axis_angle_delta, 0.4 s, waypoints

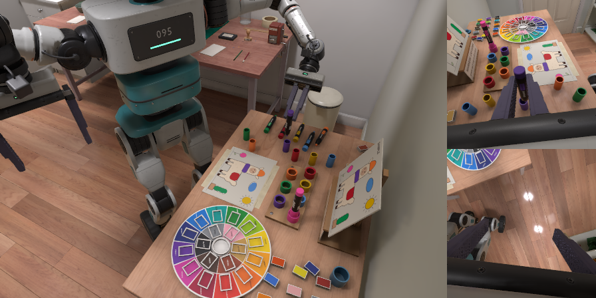R 336 -381 337, 0 0 -100, 0 -100 0, 128. L 410 300 155, 37 -74 -56, -89 -45 0, 19. Base. Camera 912 -332 759, -59 41 -70, 59 81 -2

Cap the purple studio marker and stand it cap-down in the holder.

right position: 0.0 0.0 0.0
left position: 0.8 0.0 -0.7; rotation: -0.83 -0.56 0.00 3.8; gripper: 0.0
base: 0.0 0.0 0.0
